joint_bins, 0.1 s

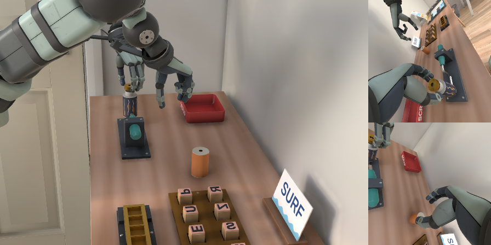R joints 145 46 48 130 54 6 -21, 456 -187 993, 0 0 -100, 98 18 0, 45, tips 13 10 104, 20 68 105, 5 68 105, -9 34 55. L joints 137 17 20 105 -12 -26 -72, 476 67 938, 0 0 -100, -17 99 0, 40, tips 13 -13 104, 20 -65 105, 5 -65 105, -8 -34 55. Torso joints 687. Base. Camera -70 -1038 1415, 50 75 -43, 84 -54 3

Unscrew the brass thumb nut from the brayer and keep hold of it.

128 128 128 128 128 128 128 142 128 128 128 128 128 128 128 128 128 128 128 128 118 121 127 107 116 95 105 110 128 126 128 128 130 128 128 130 128 128 128 128 128 128 128 128
